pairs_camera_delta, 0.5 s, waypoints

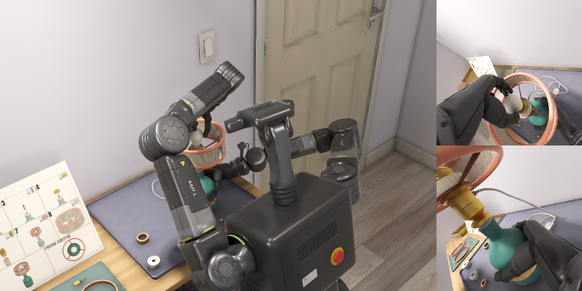R -66 148 1646, -54 73 -42, -82 -32 48, 95, tips 14 -10 123, 20 104 124, 4 97 126, -13 99 122, -28 106 100. L -70 -36 1516, 3 81 58, 100 -1 -4, 46, tips 16 -16 124, 23 -77 126, 7 -76 126, -10 -40 66, -21 -39 59. Base. Camera 1910, -3 -81 -58

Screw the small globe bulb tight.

R: position x=+0 y=+0 z=+0 rotation rx=+0.1 ry=+0.1 rz=-0.1 grip=-15 thumb thumb_x=+0 thumb_y=+4 thumb_z=+0 index index_x=+0 index_y=-3 index_z=+1 middle middle_x=+0 middle_y=-6 middle_z=+0 ring ring_x=+0 ring_y=-3 ring_z=+0 | L: position x=-1 y=+1 z=+0 rotation rx=-0.5 ry=-7.1 rz=-5.0 grip=-9 thumb thumb_x=-1 thumb_y=-4 thumb_z=-1 index index_x=+0 index_y=+5 index_z=-1 middle middle_x=+0 middle_y=+5 middle_z=-1 ring ring_x=+0 ring_y=+0 ring_z=+0 little little_x=+0 little_y=-1 little_z=-1
